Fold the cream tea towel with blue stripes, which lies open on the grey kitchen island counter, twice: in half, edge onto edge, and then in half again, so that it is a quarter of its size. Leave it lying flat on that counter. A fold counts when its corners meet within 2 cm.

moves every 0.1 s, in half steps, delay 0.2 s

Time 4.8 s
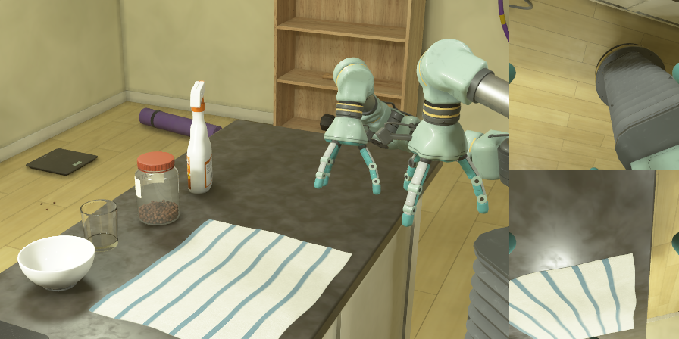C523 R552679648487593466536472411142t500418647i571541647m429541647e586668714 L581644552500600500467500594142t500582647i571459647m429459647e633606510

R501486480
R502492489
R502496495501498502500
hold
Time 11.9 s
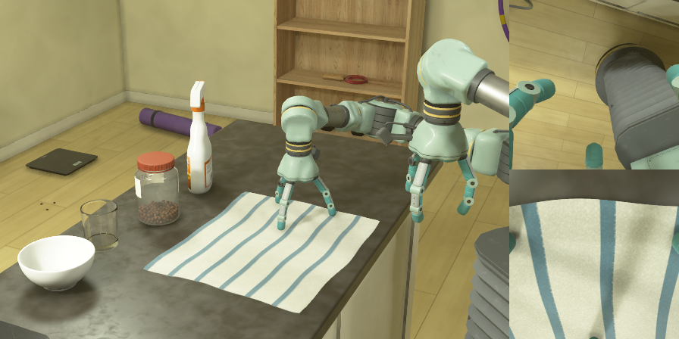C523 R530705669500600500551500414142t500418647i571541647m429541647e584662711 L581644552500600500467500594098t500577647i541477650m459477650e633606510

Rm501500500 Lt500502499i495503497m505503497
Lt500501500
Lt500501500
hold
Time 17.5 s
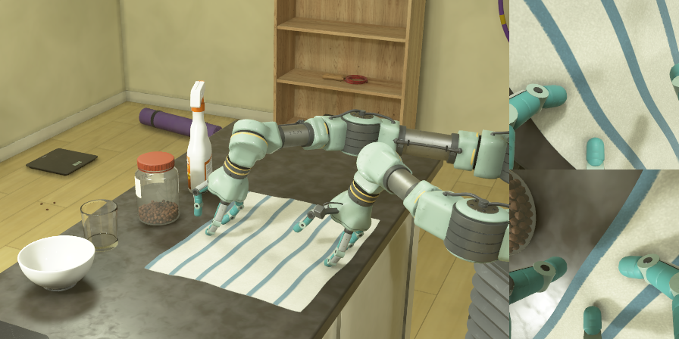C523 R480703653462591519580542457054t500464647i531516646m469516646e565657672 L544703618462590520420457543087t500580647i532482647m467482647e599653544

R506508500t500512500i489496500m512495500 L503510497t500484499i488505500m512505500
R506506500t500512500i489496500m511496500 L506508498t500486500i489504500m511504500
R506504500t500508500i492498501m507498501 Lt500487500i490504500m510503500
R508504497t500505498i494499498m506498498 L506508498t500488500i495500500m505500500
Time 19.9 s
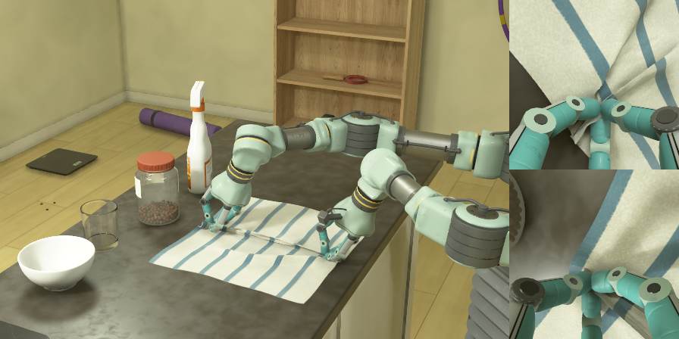C523 R481706652462590519580543457001t500491644i507501642m491502643e565659675 L546706617462590520421457543005t500515645i508502645m492503645e599655542

Lt500516503i492495497m508495497
Lt500516502i491496497m510496497
Lt500516502i490496498m511497498
Lt500516501i490496499m510496499
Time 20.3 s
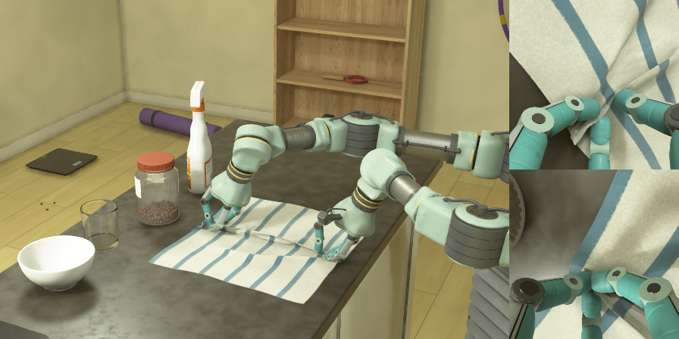C523 R481706652462590519580543457001t500491644i507501642m491502643e565659675 L546706617462590520421457543018t500535648i508502644m492502644e599655542

Lt500516500i491495500m509495500
hold
hold
hold
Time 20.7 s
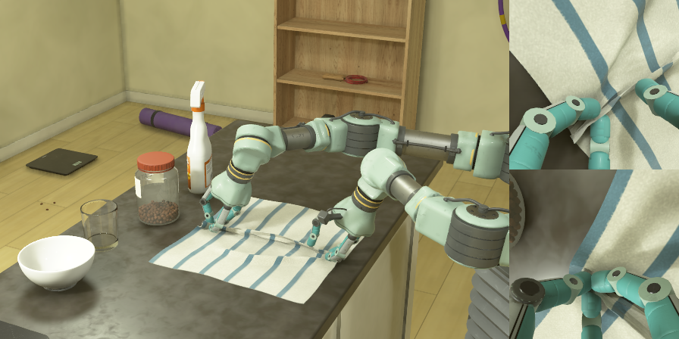C523 R481706652462590519580543457001t500491644i507501642m491502643e565659675 L546706617462590520421457543030t500552649i508502645m492502645e599655542

Rt500492500i496501501m507501500
Rt500491501m508503500
Rt500490502m509504500
Rt500488502i496502500
Rt500488502m509505500
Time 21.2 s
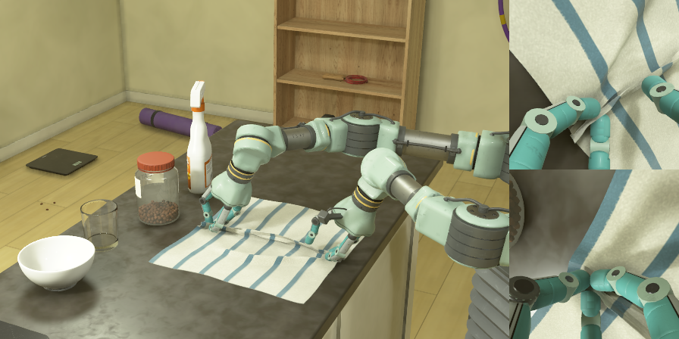C523 R481705652462590519580543457005t500485644i508500644m492501644e565659675 L546706617462590520421457543032t500556649i508502645m492502645e599655542

Rt500488502
Rt500488501i491504499 L501510497
Rt500488501i493503499m510504498
Rt500489500i490504498m511503497
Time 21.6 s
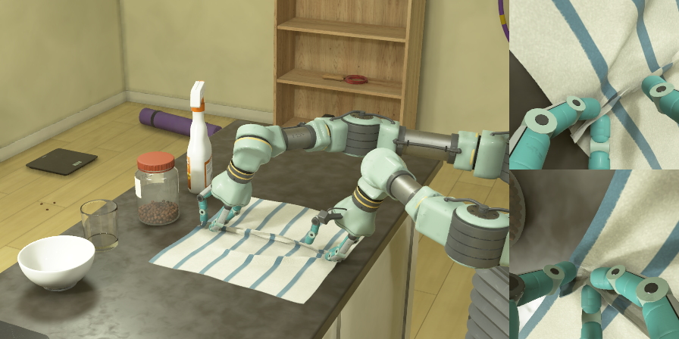C523 R481705651462590519580543457014t500472647i509500645m493501645e565659674 L546706617462590521421457543032t500556649i508502645m492502645e599655542

Rt500489500i488503496m512503496
Rt500489499i487502495m513502494
Ri486502494
Rm512502494
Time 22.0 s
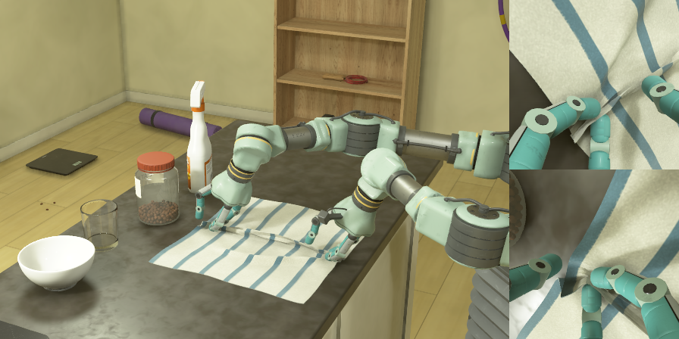C523 R481705651462590519580543457023t500458648i509500646m493501646e565659674 L546706617462590521421457543032t500556649i508502645m492502645e599655542

Rm513502494
R503504503i486502494 L501502497
R509488501m514501494 L500486494
R515464499502502499500i488503496 L500462489
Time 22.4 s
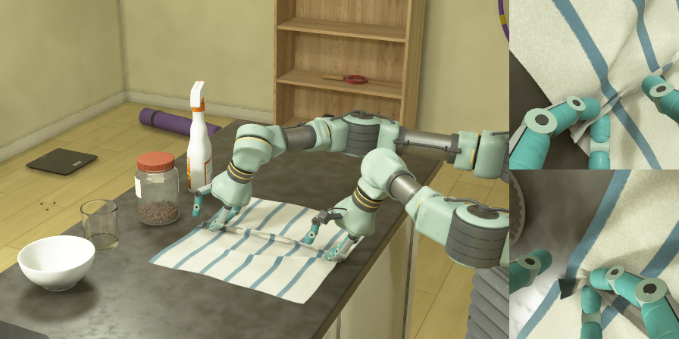C523 R482705651462590519580543457028t500450647i508500645m493501645e565659674 L546706617462590521421457543032t500556649i508502645m492502645e599655542

R524434496502504499500i493502498m514501494 L500434483499502498500t500514498i495496498m505495498
R530422494500506500500i494501498m510501495 L503424480500504500500i496498498m504498498
R526440495i495500498m506499497 L507442483t500511498i496500497m504500497
Rm504499498 Li496501497m505501497
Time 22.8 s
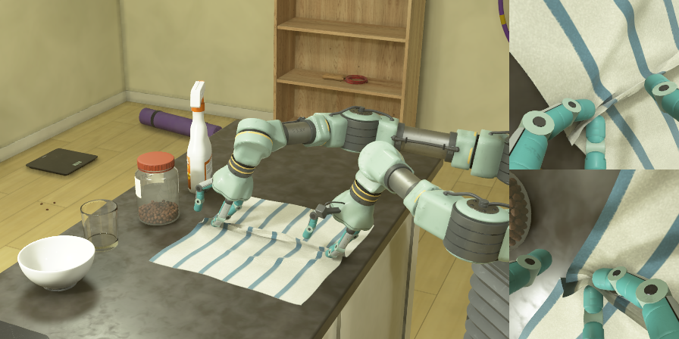C523 R483700651463591520579542457029t500450647i509502646m493503646e566656676 L545700616463591520420458543037t500562648i508497647m492497647e599652541

Rm503499498 L503490497500502500500
R502498499
Lm504501498
L504496499
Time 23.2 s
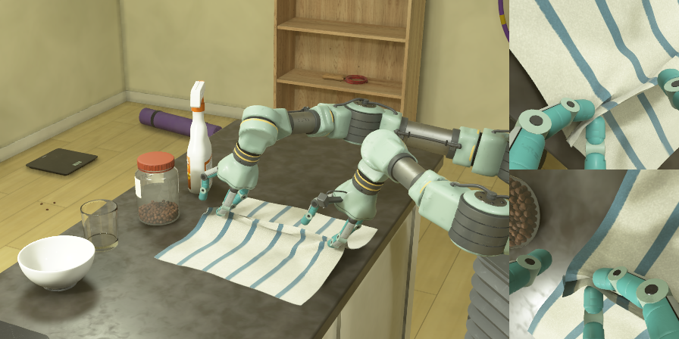C523 R485695651463591520579542455029t500450647i509502646m493504646e567652676 L546695614463591521421458545042t500569647i508497646m492497646e600648540

hold
hold
R504490499 L504492501501500502500
R508480497499500503500 L506482498
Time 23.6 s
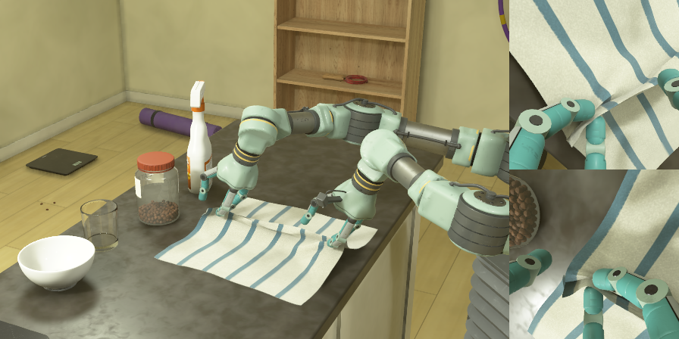C523 R485695651463591520579542455029t500450647i509502646m492504646e567652676 L546695614463591521421458545042t500569647i509497646m492497646e600647540

R525450493499508503500 L510454480499510504500
R546422492499520503500 L512424457499520503500
R565400491498534501500 L517404436497532503500
R577396489497542499500e518424491 L519398423497540503500
